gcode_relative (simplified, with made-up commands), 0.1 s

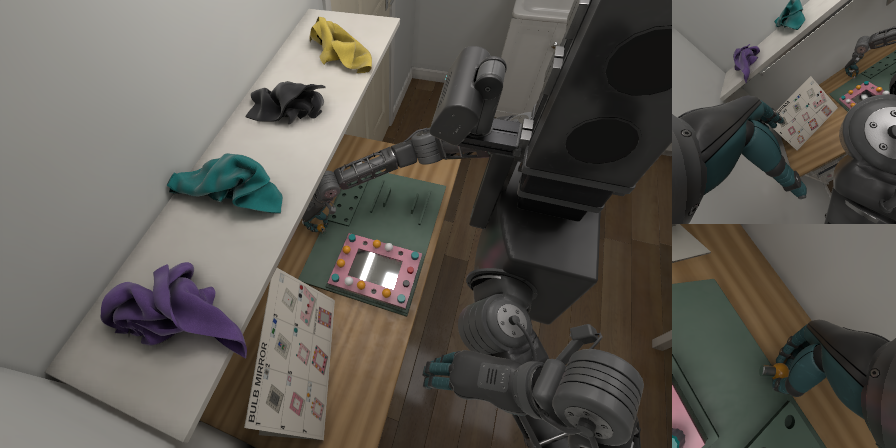R 619 -115 39, -21 -7 -97, 88 43 -22, 22, tips 15 27 125, 24 64 126, 6 64 125, -10 41 59. L 72 374 574, 0 0 -100, -100 0 0, 96, tips 15 12 123, 21 -106 124, 4 -106 125, -13 -107 122. Base. Camera 159 537 1250, 28 -47 -84, -93 -36 -11

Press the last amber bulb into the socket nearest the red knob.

T1 G91 G1 X-6.5 Y3.6 Z1.5 A-2.7 B-1.9 C-6.2 S7.0
